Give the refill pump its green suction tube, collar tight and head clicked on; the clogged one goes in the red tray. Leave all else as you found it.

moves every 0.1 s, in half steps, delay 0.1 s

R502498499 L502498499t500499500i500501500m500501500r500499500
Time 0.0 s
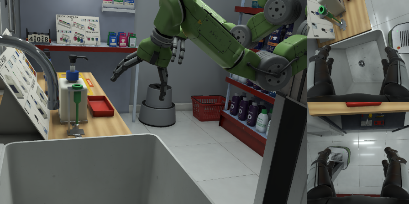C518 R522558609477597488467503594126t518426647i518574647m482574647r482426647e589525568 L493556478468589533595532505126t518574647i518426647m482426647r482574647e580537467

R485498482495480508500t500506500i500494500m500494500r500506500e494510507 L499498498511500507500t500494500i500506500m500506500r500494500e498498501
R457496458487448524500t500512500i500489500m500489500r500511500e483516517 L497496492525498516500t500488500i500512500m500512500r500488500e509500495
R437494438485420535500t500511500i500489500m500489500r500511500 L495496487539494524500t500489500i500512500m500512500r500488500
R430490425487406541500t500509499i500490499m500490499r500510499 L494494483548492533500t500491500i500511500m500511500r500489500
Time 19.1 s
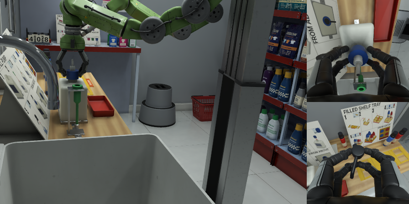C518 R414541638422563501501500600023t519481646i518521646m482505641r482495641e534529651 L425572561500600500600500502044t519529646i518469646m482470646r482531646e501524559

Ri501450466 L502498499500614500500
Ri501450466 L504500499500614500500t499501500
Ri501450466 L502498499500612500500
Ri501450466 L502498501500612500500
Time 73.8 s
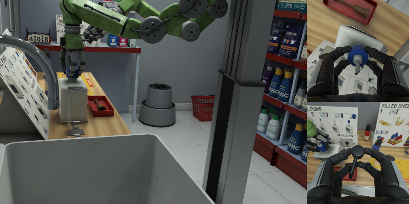C518 R431543617430564470461500592023t519481646i518520646m482505641r482495641e545531653 L424571561499600500548501412028t519522646i518477646m482479646r482522646e501524559

L504500499498616499500i501523491m501523491r501479492
L504500499500614500500i501523491m501522491r501479492
L504500499500614500500i501523491m501522491r501479492
L504500499500616500500i501523491m501523491r501479492
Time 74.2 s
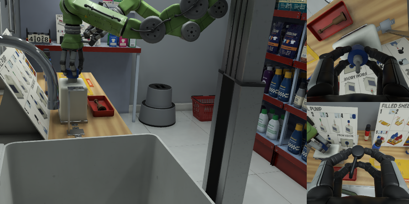C518 R431543617430564470461500592023t519481646i518520646m482505641r482495641e545531653 L424571561500600500466500406028t519522646i518477646m482479646r482522646e501524559

L504498499500616500500i501523491m501523491r501479492
L505500497500616500500i501523491m501523491r501478492
L505500497499616502500i501523491m501523491r501478492
L505498497499616502500i501523491m501523491r501479492
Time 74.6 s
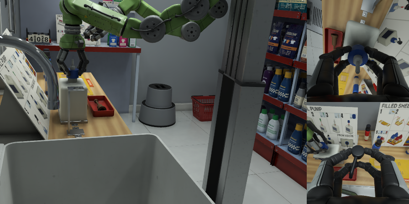C518 R430543617430564470461500592023t519481646i518520646m482505641r482495641e545531653 L424571561500600500407500464028t519522646i518477646m482479646r482522646e501523559

L503498497500614500500i501523491m501523491r501478492
L503498497500614500500i501523491m501522491r501478492
L503498497500616500500i501523491m502522491r502479492
L502498499499616502500i502523491m502522491r502478492
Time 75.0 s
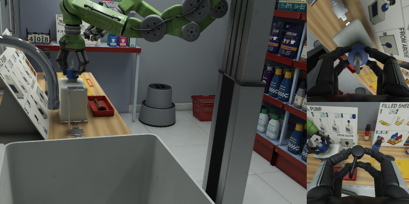C518 R431542617430564470461500592023t519481646i518520646m482505641r482495641e545531653 L425571561500600500411500546028t519522646i518477645m482479646r482522646e501522559

L502498499499616502500i502523491m502522491r502479492
L502498499500614500500i502523491m502522491r502479492
L502498499500614500500i502523491m502522491r502479492
L502498499500614500500t499485494i502522492m502521492r502480492
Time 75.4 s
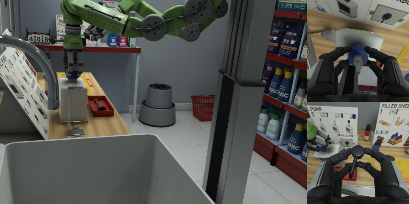C518 R431542617430564470461500592023t519481646i518520646m482505641r482495641e544531653 L425572561500600500476500597029t519522646i518477645m482479646r482522646e501521559

L502498499500600500500t500493498i501511497m501511497r501490497
L502498499500572500500t500501500i500500501m500500501r500500501
L502498499500540500500i500499500m500499500r500501500
Lt500501500i500499500m500498500r500501500
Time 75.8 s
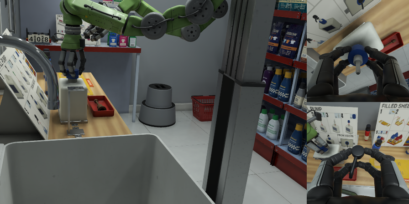C518 R431542617430564470461500592023t519481646i518520646m482505641r482495641e544531653 L425572561500600500538500592031t519524646i518476646m482478647r482524646e501520559

L502500501500488500500t500501499i500498499m500498499r500501499
L502500501500466500500t500503500i500497500m500497500r500502500
L502498499500438500500t500506500i500494500m500493500r500506500
L502498499499410502500m500493500
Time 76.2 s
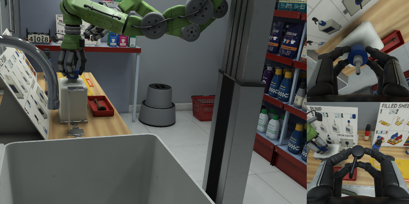C518 R431543617430564470461500592023t519481646i518520646m482505641r482495641e544531653 L425572561500600500525500597037t519526646i518474646m482475646r482525646e501520559

L502498499499392502500m500495500
L504498501500388500500m500498500
L504498501500388500500
L502498501500386500500
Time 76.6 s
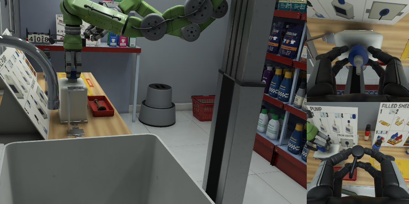C518 R431542617430564470461500592023t519481646i518520646m482505641r482495641e544531653 L425572561500600500450500587045t519531646i518469646m482469646r482530646e501522559

L502498501500386500500
L502498499500386500500
L502498499500388500500
L502498499499388502500
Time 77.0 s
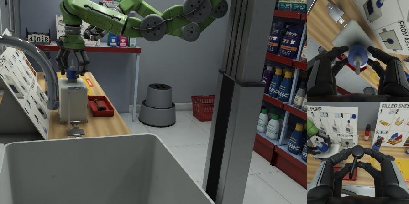C518 R431543617430564470461500592023t519481646i518520646m482505641r482495641e544531653 L425572561500600500402500521045t519531646i518469646m482469646r482530646e501522559

L504498501500386500500
L504498501500386500500
L502498501500386500500
L502500501500386500500
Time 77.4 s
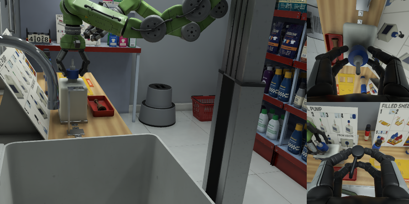C518 R431542617430564470461500592023t519481646i518520646m482505641r482495641e544531653 L425572561500600500419500441045t519531646i518469646m482469646r482530646e501523559

L502498499500388500500
L502498499500388500500
L502498499500386500500
L502498499500386500500
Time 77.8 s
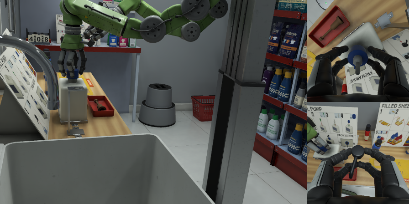C518 R431543617430564470461500592023t519481646i518520646m482505641r482495641e544531653 L425572561500600500489500401045t519531646i518469646m482469646r482530646e501523559

L504498499500388500500
L502498501500388500500
L502498501500386500500
L502498501499386502500
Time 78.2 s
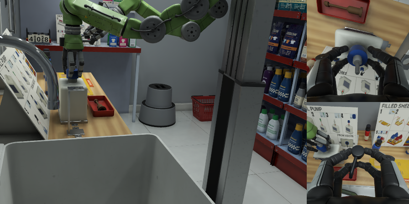C518 R431542617430564470461500592023t519481646i518520646m482505641r482495641e544531653 L425572561500600500566500425045t519531646i518469646m482469646r482530646e500523559

L504498499499388502500
L504498499500388500500
L502498499502386501500
L502498501502386501500
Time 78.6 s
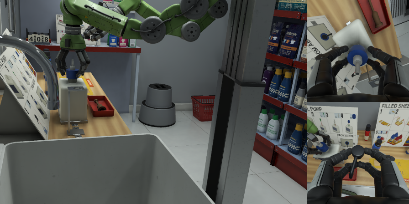C518 R431542617430564470461500592023t519481646i518520646m482505641r482495641e544531653 L425572561500600500600500499045t519531646i518469646m482469646r482530646e501524559

L504500499500404500500t500496500i500504500m500505500r500496500
L502498499500430500500
L502498501500460500500m500505500r500496500
L502498501499484502500t500497501i500504501m500505501r500496501
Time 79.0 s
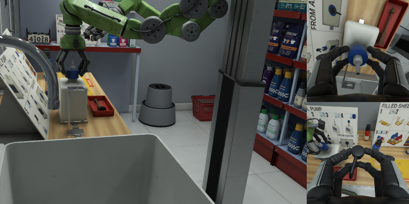C518 R431543617430564470461500592023t519481646i518520646m482505641r482495641e544531653 L425572561500600500582500558039t519527646i518472646m482473646r482527646e500524559

Lt500497501i500504501m500505501r500496501
Lt500496500i500504500m500503500r500496500
Li500505499m500506498r500494498
L504498499500512500500t500492497i500512496m500514495r500487495
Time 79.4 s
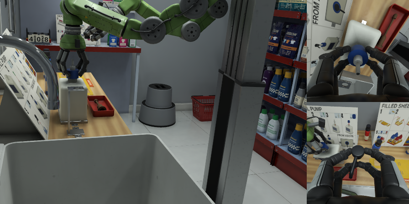C518 R431542617430564470461500592023t519481646i518520646m482505641r482495641e544531653 L425572561500600500579500561032t519524647i518476647m482476647r482524647e501524559

L502498499500532500500t500489496i500517494m500519493r500482494
L502498499500560500500m500517494r500484495
L504496501500590500500t499491497i500515495m500515495r500485495
L504496501500608500500i500515495m500516495r500484495
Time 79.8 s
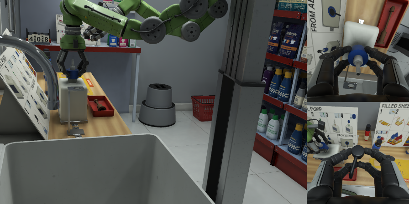C518 R430543617430564470461500592023t519481646i518520646m482505641r482495641e545531653 L425572561500600500595500532029t519522646i518477646m482479646r482523646e501524559

L504496501500614500500t499489497i500518494m500518494r500482494
L504496499500614500500t500488496i500520493m500520492r500480493
L504496499500614500500t500487496m500521492r500479493
L504498499500614500500t500488496r500480493
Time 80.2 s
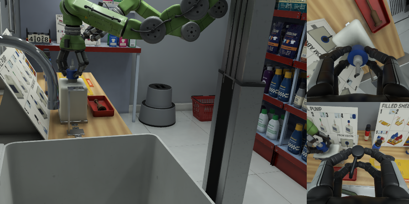C518 R430543617430564470461500592023t519481646i518520646m482505641r482495641e545531653 L425572561500600500588500452029t519522646i518477646m482478646r482522646e501524559

L504498501500614500500t499489496i500519494m500520493r500481494
L504496499500614500500t499490496i500518494m500518493r500482494
L504498499500614500500i500517494r500483494
L504498499500614500500t500490497m500517494
